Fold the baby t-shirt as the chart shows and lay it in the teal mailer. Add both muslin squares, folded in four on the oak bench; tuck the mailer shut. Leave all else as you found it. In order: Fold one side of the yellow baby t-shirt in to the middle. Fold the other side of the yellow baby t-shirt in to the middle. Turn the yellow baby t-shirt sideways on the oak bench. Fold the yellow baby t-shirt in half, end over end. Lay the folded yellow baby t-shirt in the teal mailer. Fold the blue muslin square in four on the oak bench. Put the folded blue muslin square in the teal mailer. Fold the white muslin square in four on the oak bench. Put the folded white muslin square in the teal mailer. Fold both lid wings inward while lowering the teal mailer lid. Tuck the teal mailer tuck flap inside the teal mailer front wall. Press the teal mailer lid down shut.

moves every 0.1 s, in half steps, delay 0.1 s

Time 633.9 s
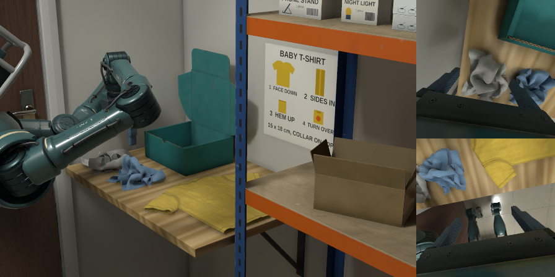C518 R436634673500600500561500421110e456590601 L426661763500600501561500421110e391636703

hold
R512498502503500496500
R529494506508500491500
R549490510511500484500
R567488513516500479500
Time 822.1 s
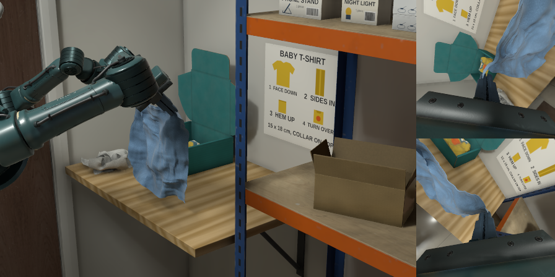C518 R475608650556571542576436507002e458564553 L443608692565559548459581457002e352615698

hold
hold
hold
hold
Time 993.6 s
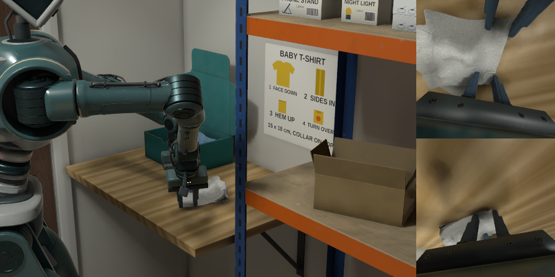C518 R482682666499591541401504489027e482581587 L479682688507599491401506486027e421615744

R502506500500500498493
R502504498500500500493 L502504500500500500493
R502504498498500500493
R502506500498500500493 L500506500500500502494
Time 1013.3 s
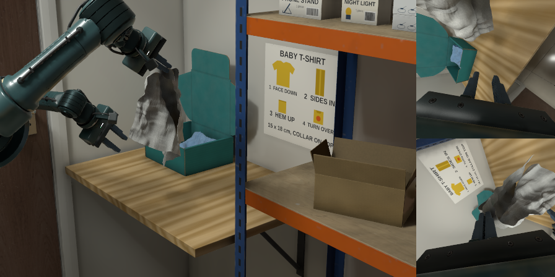C518 R471580660551555566443579478002e448532551 L435640681550570550450571450030e347605697

hold
hold
hold
hold
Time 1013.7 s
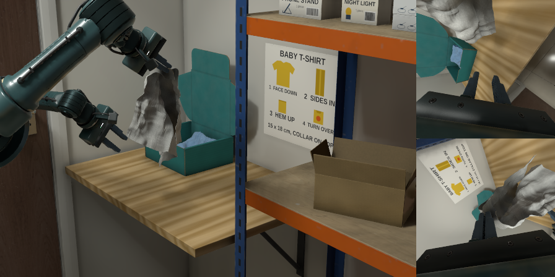C518 R471580660551555566443579478002e448532551 L435640681550570550450571450030e347605697

hold
hold
hold
hold
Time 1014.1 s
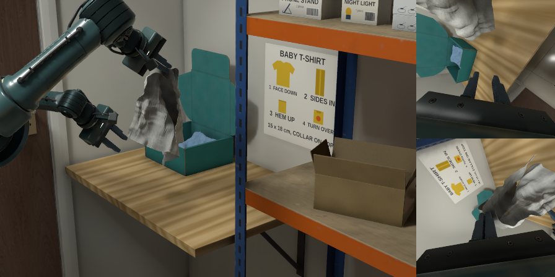C518 R471580660551555566443579478002e448532551 L435640681550570550450571450030e347605697

hold
hold
hold
hold
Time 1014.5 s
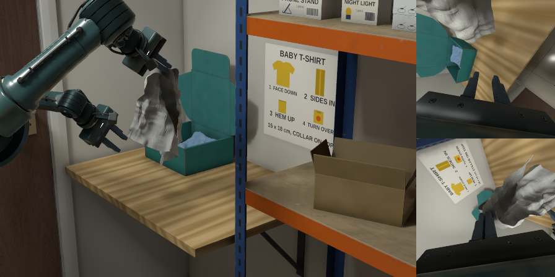C518 R471580660551555566443579478002e448532551 L435640681550570550450571450030e347605697

hold
hold
hold
hold
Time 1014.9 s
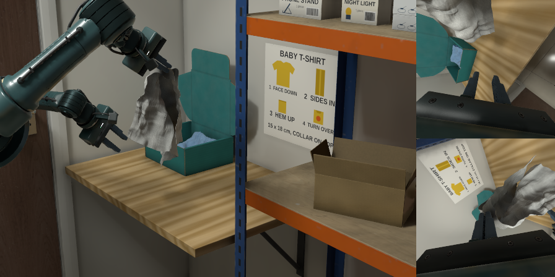C518 R471580660551555566443579478002e448532551 L435640681550570550450571450030e347605697

hold
hold
hold
hold
hold
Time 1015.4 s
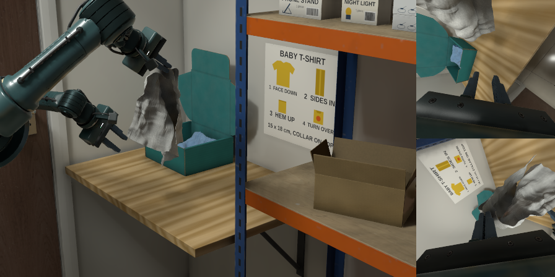C518 R471580660551555566443579478002e448532551 L435640681550570550450571450030e347605697

hold
hold
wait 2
R502500500 L498498498497498495500
R504500501 L497494495494498491500
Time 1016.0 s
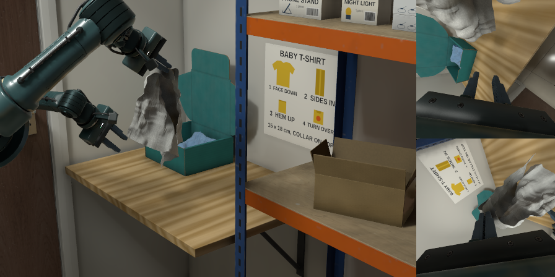C518 R471580660551555566443579478002e448532551 L435640681550570550450571450030e346605697

R506500501 L498490491491498486500
R508500502 L498488489487496481500
R510500502 L496488489488494479500
R509500504 L496488489488496479500
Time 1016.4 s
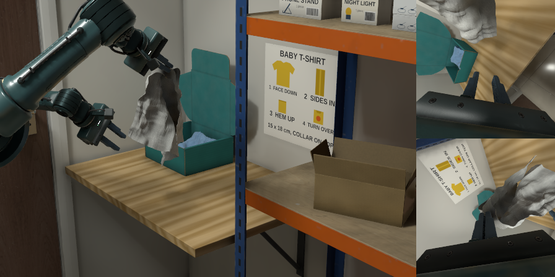C518 R473580661551555566443579478002e448533551 L435638679557568546460572443030e342607698

R507500503 L498488487487496481500
R507500503 L498486487487496481500
R508500502 L500486488486496479500
R508500502 L500488488486496479500
